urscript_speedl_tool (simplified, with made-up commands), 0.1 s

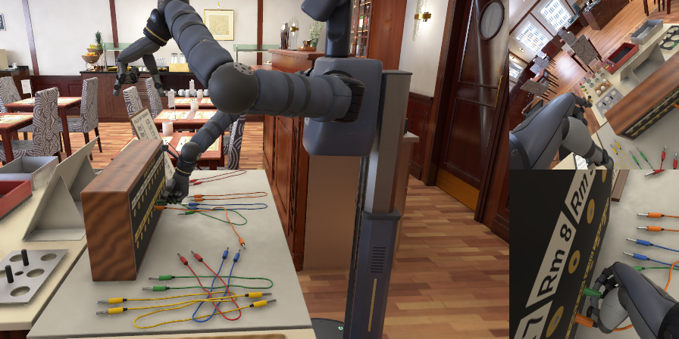R -330 557 1287, -46 64 -61, -5 67 74, 1, tips 16 35 106, 18 58 108, 7 46 63, -10 43 55, -22 42 51. L -289 115 968, 0 100 0, 100 0 -5, 71, tips 15 12 123, 16 -104 124, 6 -43 74, -10 -40 66, -22 -39 60. Camera 635, 0 31 95, 100 -1 0

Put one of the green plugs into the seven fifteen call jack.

right: speedl(in_tool([0.001, 0.000, 0.001, 0.00, 0.00, 0.00]), a=5)
right: rq_move(255)
right: set_thumb([-0.010, -0.061, 0.020])
right: set_index([-0.010, 0.060, 0.020])
right: set_middle([0.000, 0.000, 0.000])
right: set_ring([0.000, 0.000, 0.000])
right: set_little([0.000, 0.000, 0.000])
left: speedl(in_tool([0.003, 0.052, 0.092, 0.01, 0.12, 0.01]), a=5)
left: rq_move(111)
left: set_thumb([0.000, 0.000, 0.000])
left: set_index([0.000, 0.020, 0.003])
left: set_middle([0.000, 0.000, 0.000])
left: set_ring([0.000, 0.000, 0.000])
left: set_little([0.000, 0.000, 0.000])
